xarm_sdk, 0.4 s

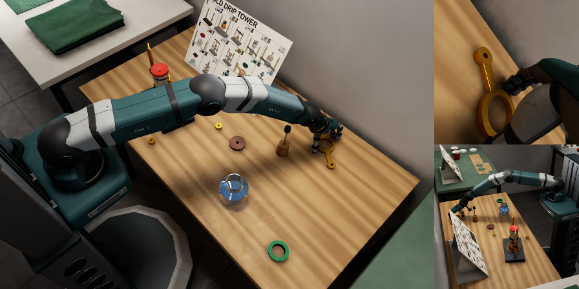R 747 -336 16, -3 -26 -97, 99 -12 0, 88, tips 15 -4 125, 24 98 126, 6 98 126. Base. Camera 15 -549 966, 39 41 -82, 72 -69 0
arm.set_servo_cartesian([747.1, -336.5, 16.0, 179.9, 15.1, 83.0])
arm.set_gripper_position(775)
arm.move_thumb(15.5, -4.5, 124.6)
arm.move_index(23.6, 97.7, 125.6)
arm.move_middle(6.1, 98.3, 125.6)
base.move(0.0, 0.0, 0.0)

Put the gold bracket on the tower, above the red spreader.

arm.set_servo_cartesian([747.1, -336.5, 15.9, 180.0, 15.1, 82.9])
arm.set_gripper_position(543)
arm.move_thumb(15.0, 9.9, 124.8)
arm.move_index(23.5, 82.2, 125.6)
arm.move_middle(6.1, 82.3, 125.7)
